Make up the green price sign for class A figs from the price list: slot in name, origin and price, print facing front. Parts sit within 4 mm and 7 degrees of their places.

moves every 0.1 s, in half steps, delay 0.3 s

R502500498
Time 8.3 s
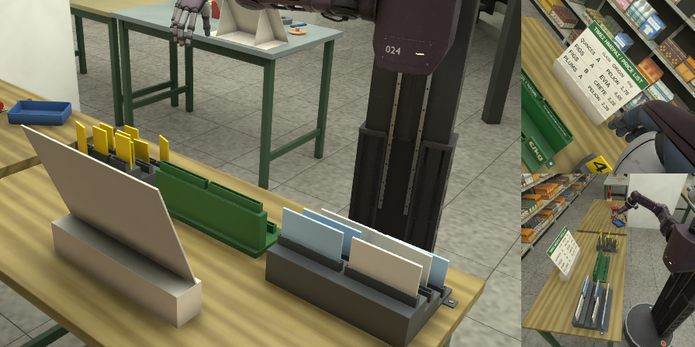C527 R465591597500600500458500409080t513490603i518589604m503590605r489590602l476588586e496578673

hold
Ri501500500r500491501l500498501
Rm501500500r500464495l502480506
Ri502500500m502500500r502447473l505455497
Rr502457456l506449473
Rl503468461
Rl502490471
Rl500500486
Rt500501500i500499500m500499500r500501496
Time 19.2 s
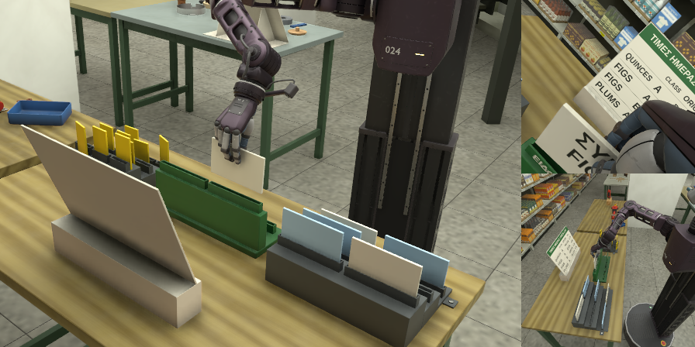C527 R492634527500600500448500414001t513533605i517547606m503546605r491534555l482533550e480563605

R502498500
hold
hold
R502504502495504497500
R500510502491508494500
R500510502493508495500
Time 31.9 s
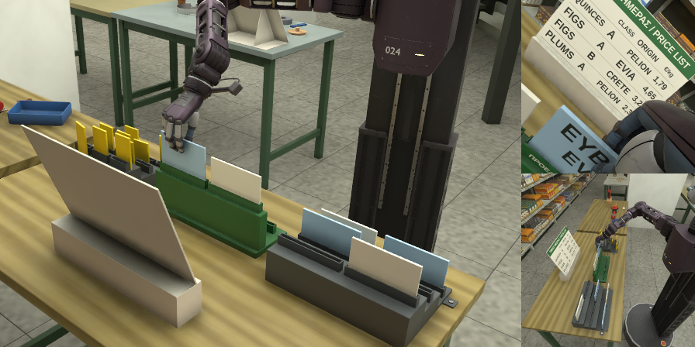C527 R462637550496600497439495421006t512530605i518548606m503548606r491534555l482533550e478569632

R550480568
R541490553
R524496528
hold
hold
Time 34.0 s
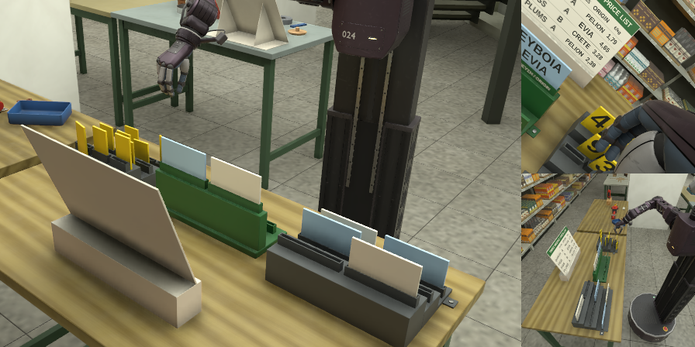C527 R449627607496600498436495423017t512524605i520554606m505554606r491534555l482533550e463572693

B490483497
hold
hold
hold
hold
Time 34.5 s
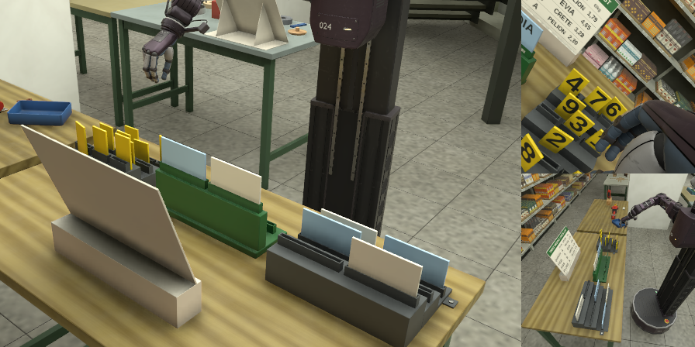C527 R437626628496600497435495425017t512524605i520554606m505554606r491534555l482533550e453572713

hold
hold
hold
hold
R503500493
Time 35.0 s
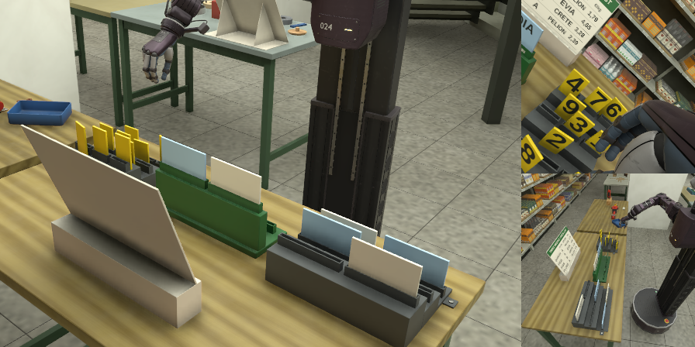C527 R437626628496600498435495424017t512524605i520554606m505554606r491534555l482533550e453572713

R496504480
R491508461500498500500
R483514432502496498500
R477516411502496498500
R475518401502496498500
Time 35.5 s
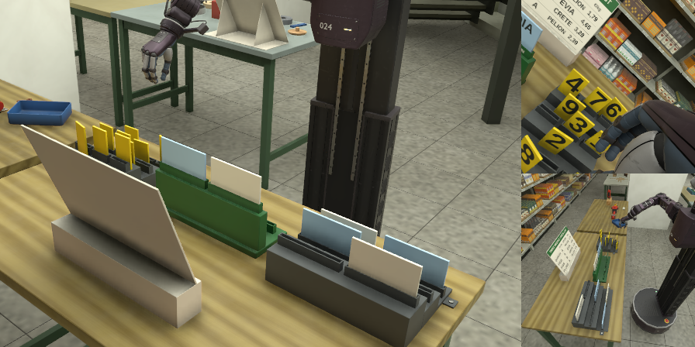C527 R437627626495600498435495424017t512524605i520554606m505554606r491534555l482533550e453572711

R475518401502496498500
R475518401500496498500e488490394
R473518401500496498500e496492393
R473518403500496500500e504496391
R476516407500496500500e510508402
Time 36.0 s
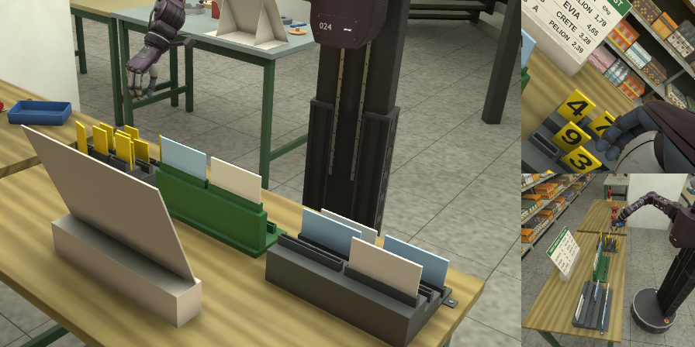C527 R431632604498600500437499422017t512524605i520554606m505554606r491534555l482533550e446568687

R481512424500496500500e513510420
R488508447
R495502473
hold
hold
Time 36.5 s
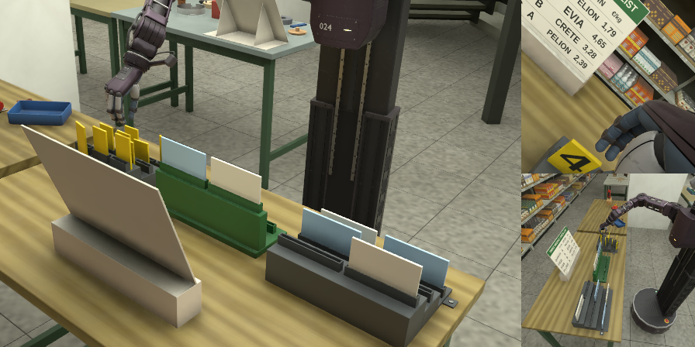C527 R424637579500600501440501420017t512524605i520554606m505554606r491534555l482533550e447568660

hold
hold
hold
R502518502500498500500
R503538504
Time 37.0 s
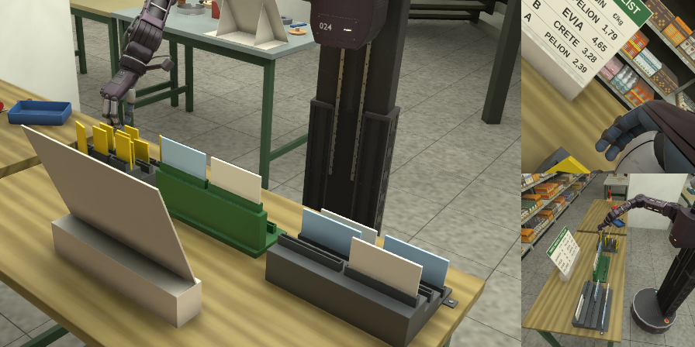C527 R423637576500600500441500420017t512524605i520554606m505554606r491534555l482533550e448568657

R502548502
R502550502
R502542502500500500500
R504530501
R502516502
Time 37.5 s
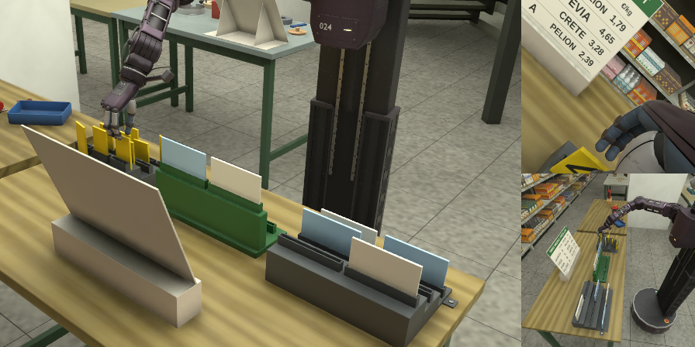C527 R423645576500600500441500419017t512524605i520554606m505554606r491534555l482533550e449572655

hold
hold
R504498501
hold
Rt501508500i498495500m498495500
Rt501509500i498493500m498491500
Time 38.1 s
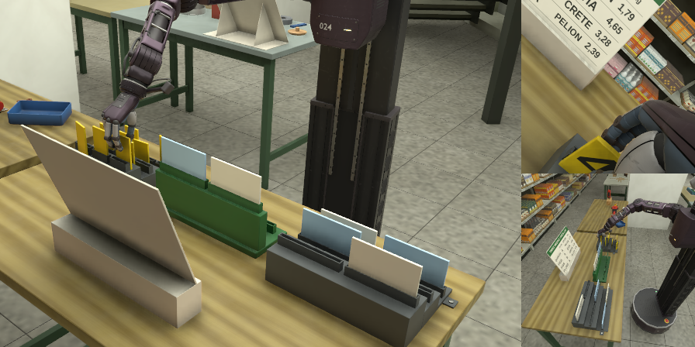C527 R423651576500600500441500419017t512524605i520554606m505554606r491534555l482533550e450576654

Ri498493500
Ri499495499m500496499
hold
Rt500503499i500496499m501498498
Rt500505498i500495499
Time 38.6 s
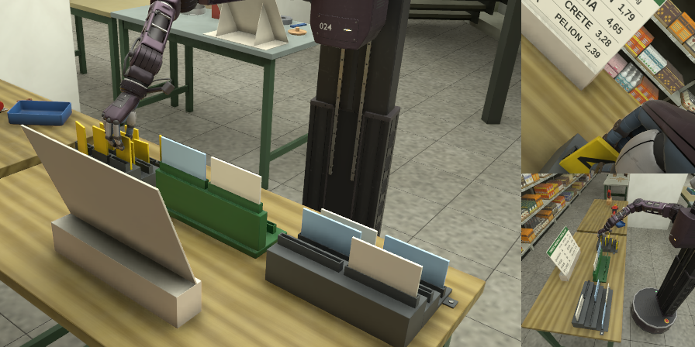C527 R423651576500600500441500419004t513531605i518548606m503547606r491534555l482533550e450576654

Rt500506497i500494498m501497498
Rt500508497i499494498m500497499
Rt500509497
Rt500511497m499497500
hold
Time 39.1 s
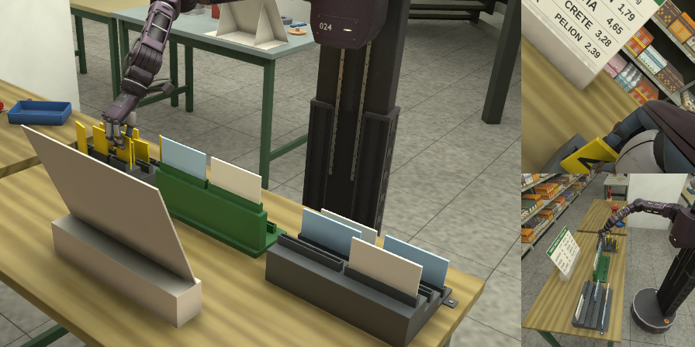C527 R423651576500600500441500419002t513531605i518546606m504546605r491534555l482533550e450576654

hold
R502478500
R504456499
R512434500e493462516
R526424497e495456515
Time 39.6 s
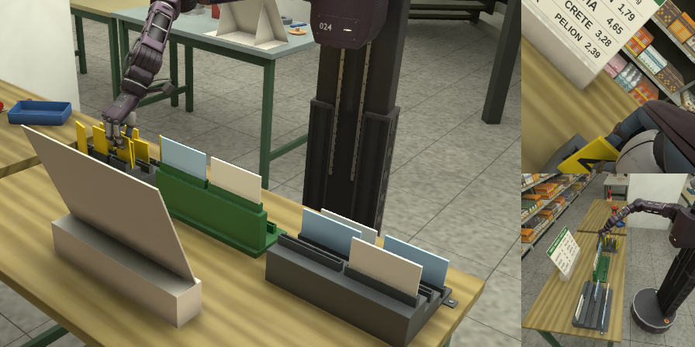C527 R423651576500600500441500419001t512532605i517546606m503546606r491534555l482533550e450576654

R546434493e496466513
R565456488e500476500
R586480480498500502500e504488487
R601496473e508496470
R606506469500502500500e513500461
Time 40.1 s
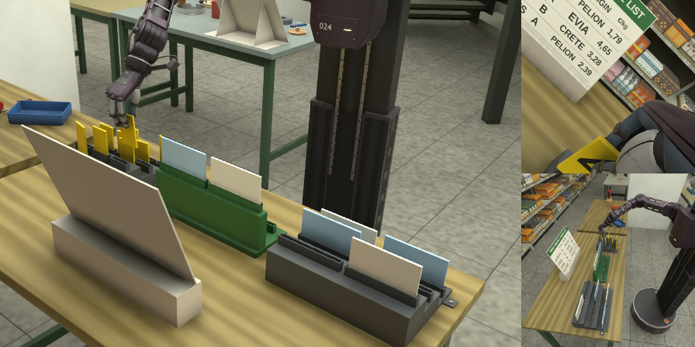C527 R428636575500600500441500419001t512532605i517546606m503546606r491534555l482533550e448568657

R605510466500502500500e518506448
R605510462e522508445
R602510460498500500500e527510440
R602512456e536508432
R599510453498502502500
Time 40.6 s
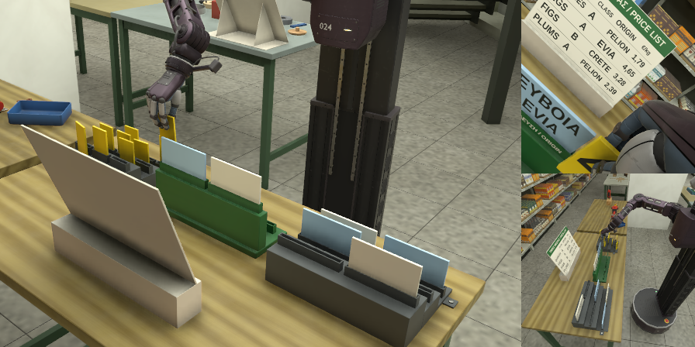C527 R453635568499600499440499420001t512532605i517546606m503546606r491534555l482533550e451566649

R596508449498502502500
R595510445
R591514442498500500500e562518431
R588518440498500502500e574520429
R584528437498502502500e579530436
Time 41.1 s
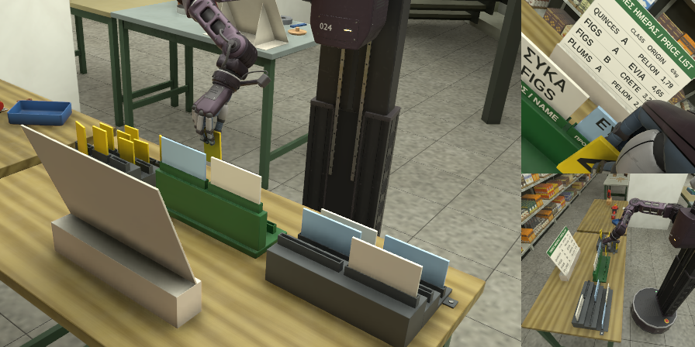C527 R480638556498600498440497420001t512532605i517546606m503546606r491534555l482533550e462570630

R574540441e579540446
R560558450498500500500e574550459
R542566463e566552471
R521560482
R507546497
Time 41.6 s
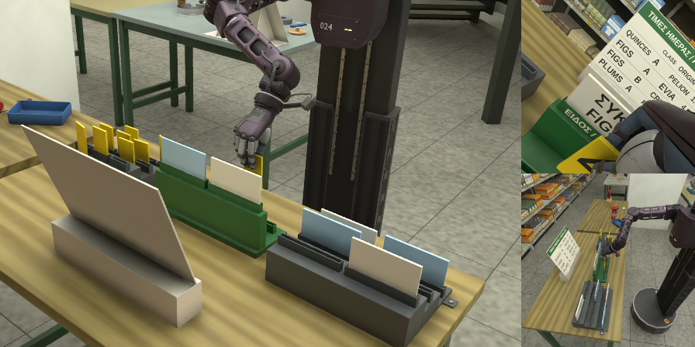C527 R502645540497600497439496421001t512532605i517546606m503546606r491534555l482533550e482577613

R500526502498500500500
hold
hold
hold
R504504501499500504500
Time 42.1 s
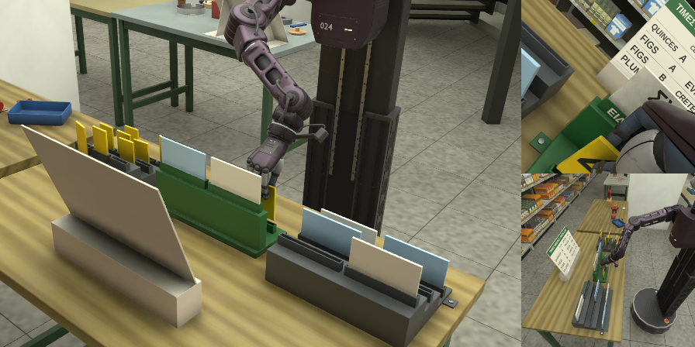C527 R508658535497600497439495421001t512532605i517546606m503546606r491534555l482533550e493587609

R505508503497498507500
R504510501
R502508502498500502500
R502510502
R502510502
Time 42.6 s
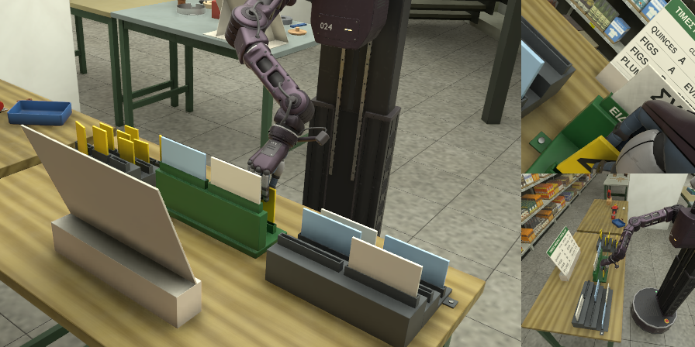C527 R508659535494600495440492421001t512532605i517546606m503546606r491534555l482533550e493588609

R502506502
hold
hold
hold
hold
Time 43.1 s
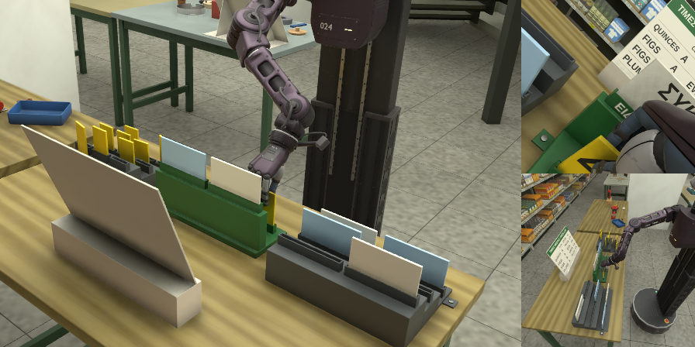C527 R508662535493600495440492421001t512532605i517546606m503546606r491534555l482533550e494590609

R500498502
R501498504
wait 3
R502508502
R502518502
R502520502
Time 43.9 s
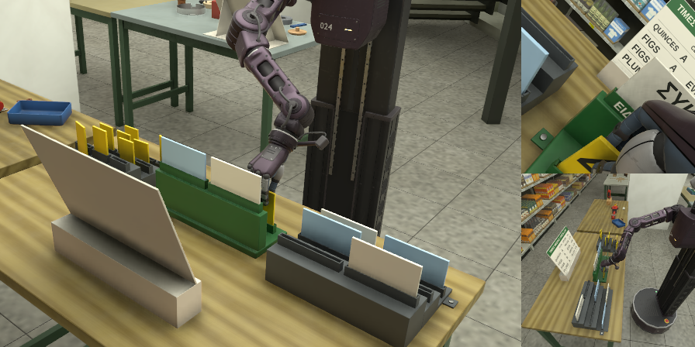C527 R508662535493600495440492421001t512532605i517546606m503546606r491534555l482533550e494590610

R502516502
hold
hold
Rt499501500i501500500m501500500
R502498500t499500500i501500500m500500499
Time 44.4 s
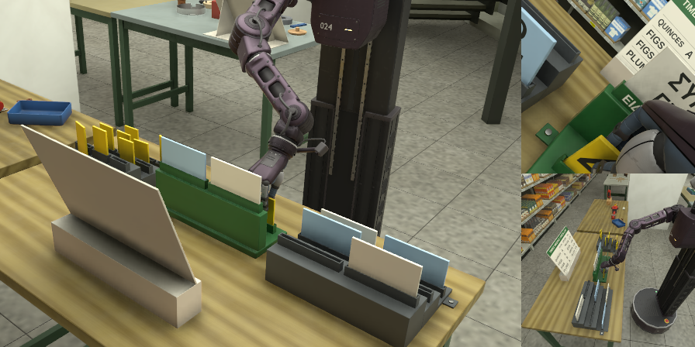C527 R508666535493600495440492421001t512533605i517546606m503546606r491534555l482533550e496593610

R502482500t500499500i500501500m500501500
R502460502t500498500i499503500m499503500
R499430504t500496500i499505500m499505500
R493408507t501493500i500507500m500507500
R481400518502502500500i502505500m502505500
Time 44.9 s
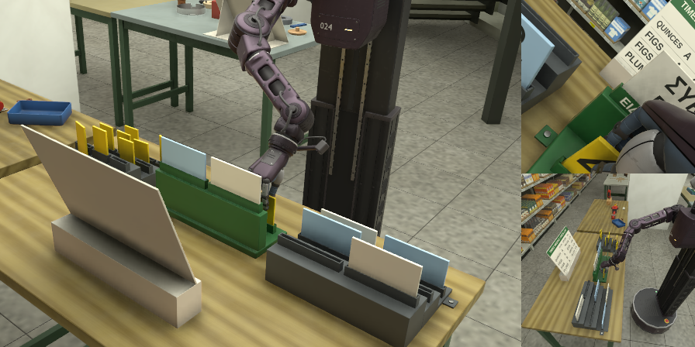C527 R508663535493600495440492421004t512531605i518547606m503547606r491534555l482533550e495592610

R465408531e445434519
R447428545502504500500m502501499
R433446556502506498500e429444546
R422466560502506498500i501500500
R414484563502506498500
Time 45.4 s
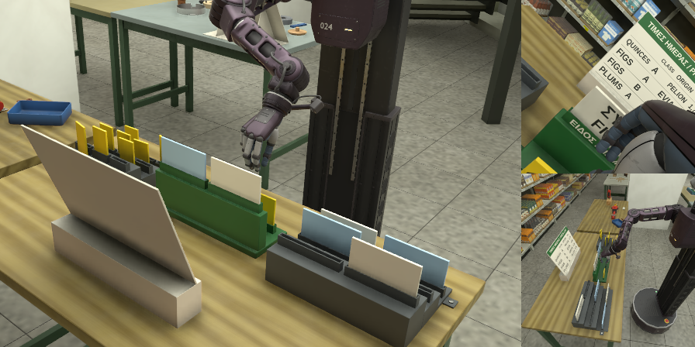C527 R502640540493600495439492421018t513524605i519554606m504554606r491534555l482533550e483577612

R412496564502506498500
R412500562502506498500
R411502558502508500500
R411502556502508500500
R409504554502506498500
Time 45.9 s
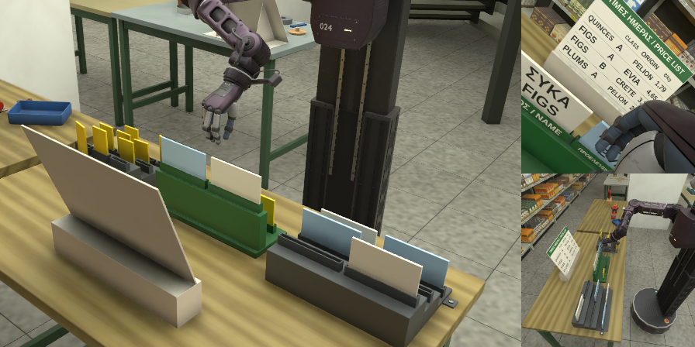C527 R479634556495600496434494425018t513524605i520554606m505555605r491534555l482533550e464569628

R408502550502506498500
R405502549502506500500
R405502547502506500500
R405502545502506498500
R404502543500506498500
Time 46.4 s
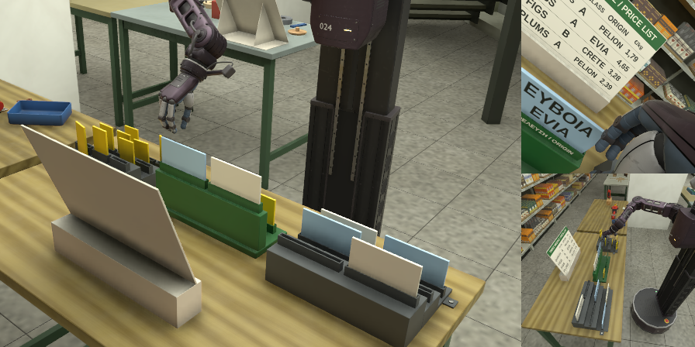C527 R454635570497600498430496429018t513524605i520554606m505555605r491534555l482533550e452570647

R402502541500506500500
R400502542502506500500
R401500537502506500500
R401500535500508500500
R402502531500506500500
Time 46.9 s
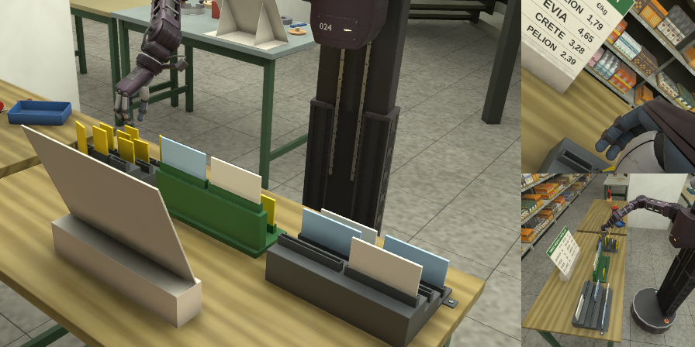C527 R427636581498600499426498433018t513524605i520554606m505555605r491534555l482533550e447571661

R406502528500506500500e504484479
R423500523500504500500
R446494514500504500500
R473500509
hold
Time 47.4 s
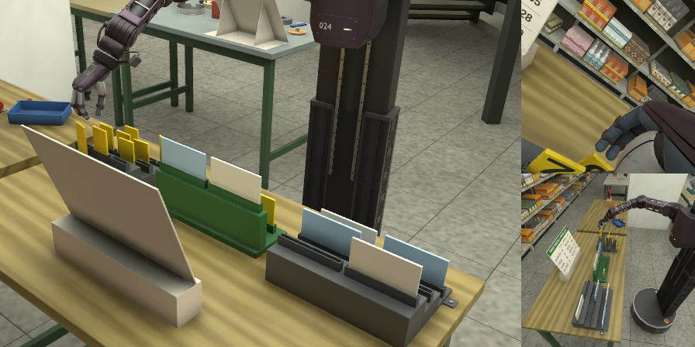C527 R400637589500600499422499437018t513524605i520554606m505555605r491534555l482533550e447572662

R502498502500500502500
hold
hold
hold
hold
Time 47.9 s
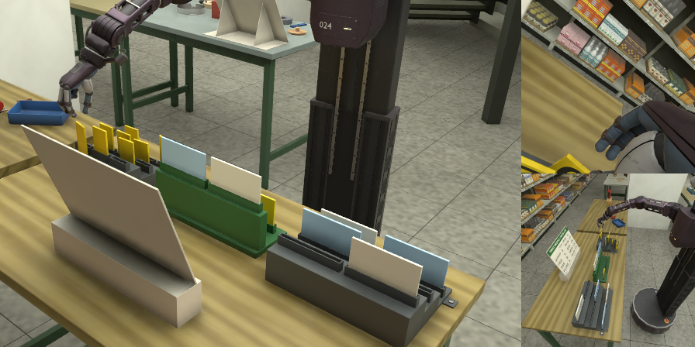C527 R394637591500600500422500438018t513524605i520554606m505555605r491534555l482533550e448572659

hold
R506498499
hold
hold
hold
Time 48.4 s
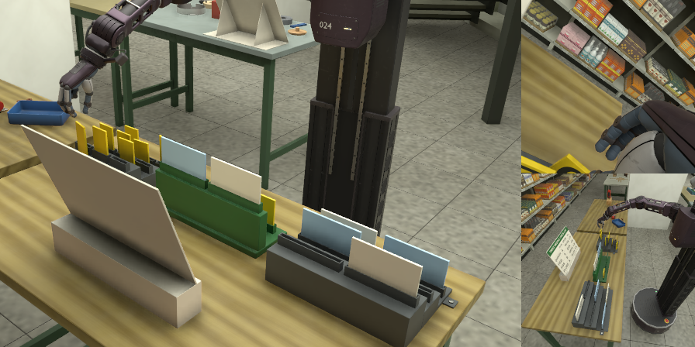C527 R395637590500600500422500438018t513524605i520554606m505555605r491534555l482533550e448572659

hold
R504516501
R504536501
R504550501
R502550502
R504542501
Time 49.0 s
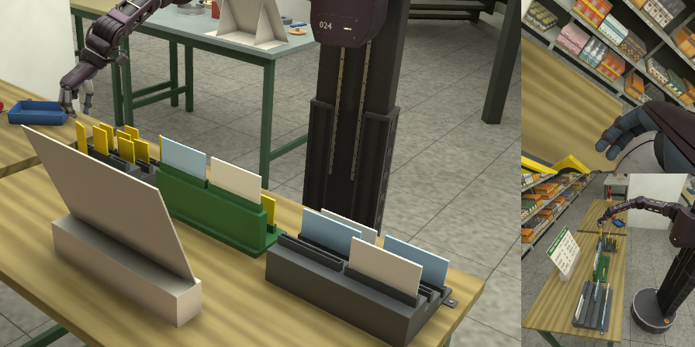C527 R395638590500600500422500438018t513524605i520554606m505555605r491534555l482533550e448573659

R504530501
R504514501
hold
R502498502
hold
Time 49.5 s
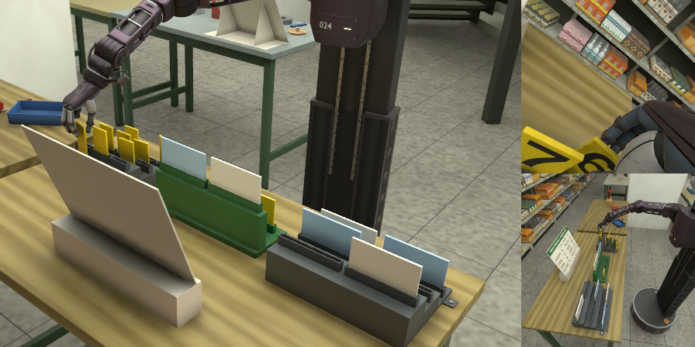C527 R395650590500600500422500438018t513524605i520554606m505555605r491534555l482533550e450580656

hold
Rt500508499i498495499m499493500
Rt501509500i498493500m498493501
Ri498493500m499492500
Rt500504500i499495500
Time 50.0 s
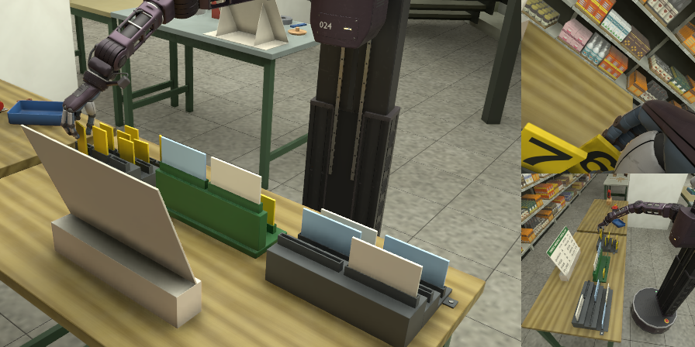C527 R395651590500600500422500438018t513524605i520554606m505554605r491534555l482533550e450581655

hold
Rt500503499m500497499
Rt500505498i500497498
Rt499506497m500496498
Rt499508497i500496498m500496498
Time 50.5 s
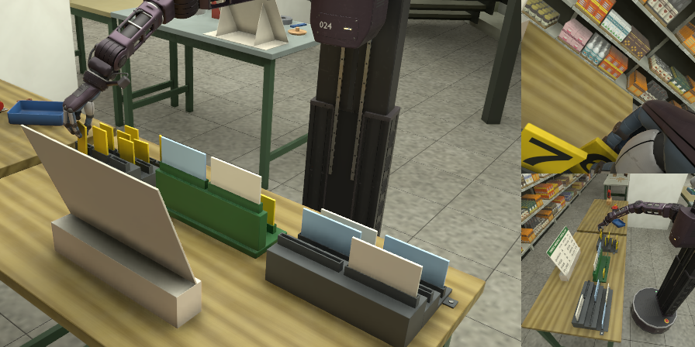C527 R395651590500600500422500438003t513531605i518547606m503547606r491534555l482533550e450581655

Rt499508497i500495498
Rt499509497m500496498
hold
R504494501
R504478501
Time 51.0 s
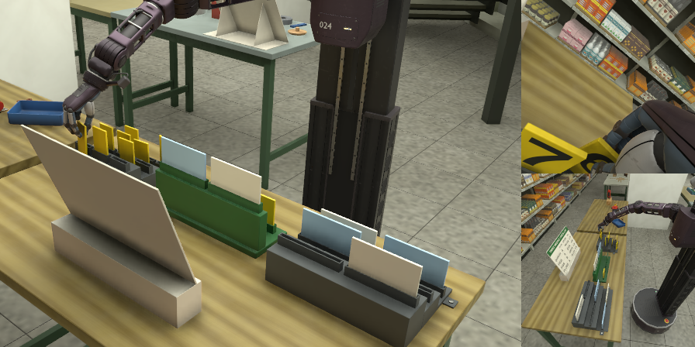C527 R395651590500600500422500438001t512532604i518546605m503546605r491534555l482533550e450581655

R504456501
R510430500e490452522
R518410499500498500500
R534406496502496498500
R551416492501496496500
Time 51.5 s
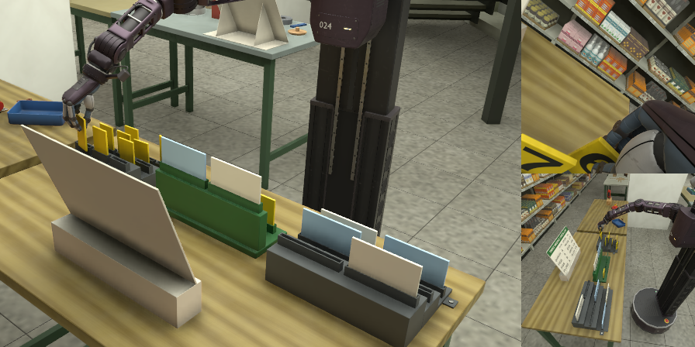C527 R395645590500600500422500438001t512532604i518546605m503546605r491534555l482533550e449578657

R573438486503494495500
R588460481503492495500
R599482475505492495500e502476500
R605500472505492493500
R606512468505492493500
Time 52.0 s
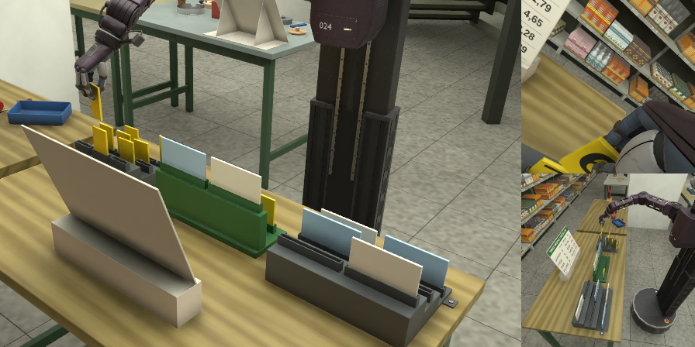C527 R408625588502600501424502435001t512532604i518546605m503546605r491534555l482533550e447565665

R603518466503490493500
R603520464503490493500
R601518462505490493500e512496455
R600518458505490493500e516496446
R599518455503490493500e519502441
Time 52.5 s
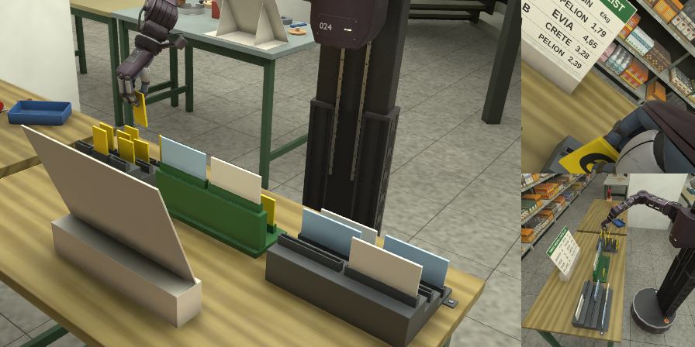C527 R435627580507600505430509429001t512532604i518546605m503546605r491534555l482533550e447562661

R597518453503490493500e523506439
R595518451505490493500e527508438
R594518447505492493500e534510432
R593518445503492493500e539514429
R591518442503490493500e544514432
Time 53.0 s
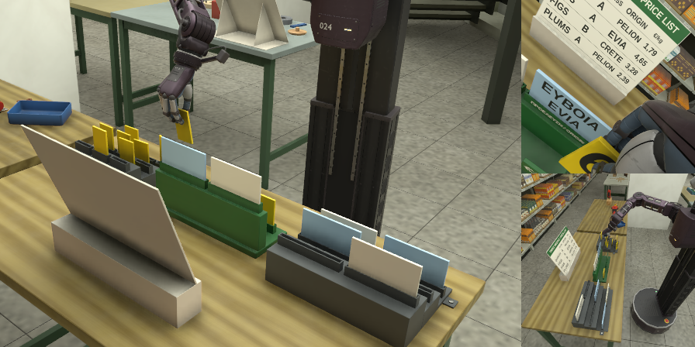C527 R461632569512599510437515424001t512532604i518546605m503546605r491534555l482533550e452562647

R587522443503490493500
R575536447503492495500
R560554454503492495500
R543570467
R525580483500498498500
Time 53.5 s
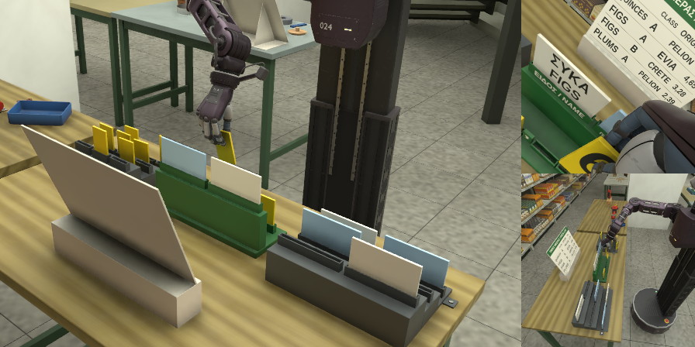C527 R485638554517597515445522419001t512532604i518546605m503546605r491534555l482533550e464566628

R513570493
R506548499e515524493
R502524502e506510499
Re502506498
R502500500
